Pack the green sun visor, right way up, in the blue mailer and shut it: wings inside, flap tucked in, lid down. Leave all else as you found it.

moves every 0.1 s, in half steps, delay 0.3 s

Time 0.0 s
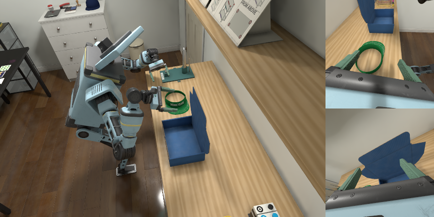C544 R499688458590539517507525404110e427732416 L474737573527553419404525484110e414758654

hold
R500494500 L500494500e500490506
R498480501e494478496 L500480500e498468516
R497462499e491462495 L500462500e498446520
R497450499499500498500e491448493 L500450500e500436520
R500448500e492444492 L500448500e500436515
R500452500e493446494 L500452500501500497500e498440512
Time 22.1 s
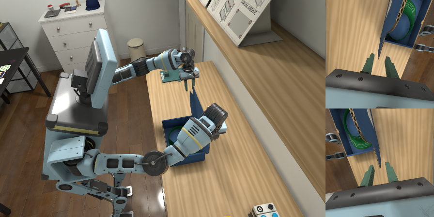C544 R537715412497599517599500516032e476686365 L522715507503598483401500483031e448684535

R498530506 L502530494
R498524506 L502524494
R499514502 L499514496
hold
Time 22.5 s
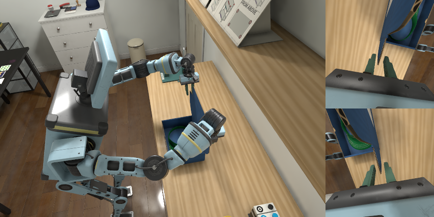C544 R536722413497598517599500517022e476690363 L522723506503598483401500484022e448688535

hold
R500500500500500500478 L499500502500500500478
hold
L500500500
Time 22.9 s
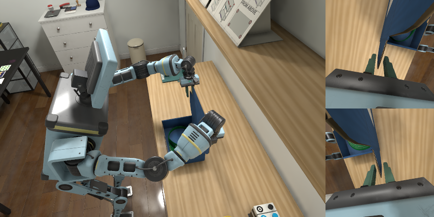C544 R536724414497598517599500517022e476691363 L522724506503598483401500484022e448689535

hold
hold
hold
R494500500500514500506 L495500496500488500506
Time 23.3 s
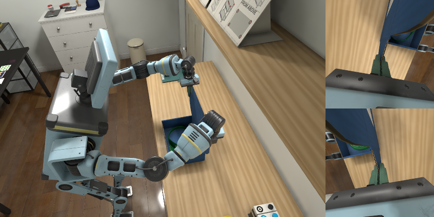C544 R536724414497598517599500517002e476691363 L522724506503598483401500484002e448689536

R489500501500526500500 L491500495500476500500
R487500502499532502500 L487500494500470500500
R484500503499534502500 L485500493499466502500
R484500503500534500500 L486500491500464500500
R484500503500534500500 L487500489500466500506
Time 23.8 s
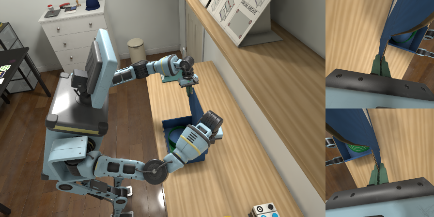C544 R534724413500598517600500498003e475693360 L519724505506598484406500466003e446690538

R484500505500534500506 L487500489500466500500
R485500508500536500500 L487500489500464500500
R485500508500536500500 L487500489501464498500
R485500508500534500500 L487502487501466498500
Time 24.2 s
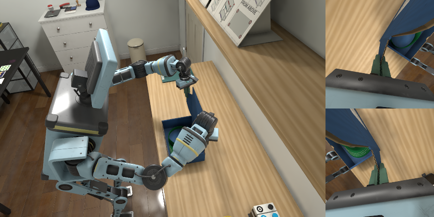C544 R531724414505598517597500476003e474695356 L517724504510598485416500446003e444692542

R482500509501534498500 L489502488501466498500
R482500509501534498500 L489502488499466497500
R484500509503534499500 L487502487499466497500
R486502510503534499500 L488502485499466497500
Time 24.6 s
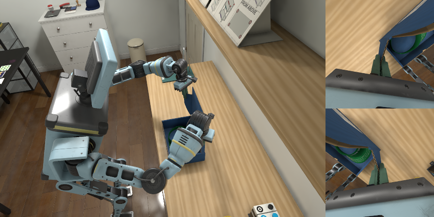C544 R528724415510598515587499451003e473697353 L514725502514598489433501426003e443693545

R485502512503534497500 L488502485499466496500
R484502511503534497500e499494491 L490502486499466496500
R484502511503534497500e499492491 L490504486497466495500
R485502512503534497500 L489504484497466495500
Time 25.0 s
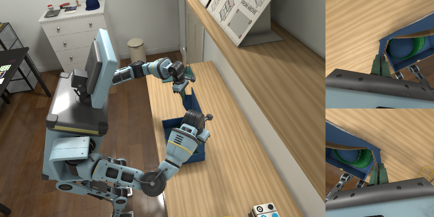C544 R524725417516598513572498431003e473699352 L511725499519598493453502412003e442695546

R485504512504534495500 L488504485498466493500
R484504511504534493500 L489506484499468491500
R482504511504534493500 L488506485497468491500
R482506511507532492500 L486508485497468489500
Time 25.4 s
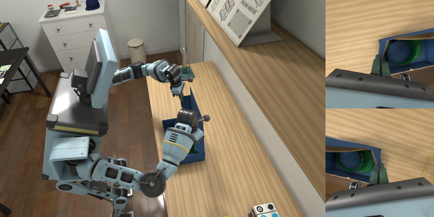C544 R521725419524597510549497413003e472699351 L509726496526597498481503402003e441696546

R482508511508530490500 L486510485498468487500
R482510511508530488500 L484510484497470484500
R478512509509530486500 L482512485496472482500
R477514507510528482500 L479516487496474480500
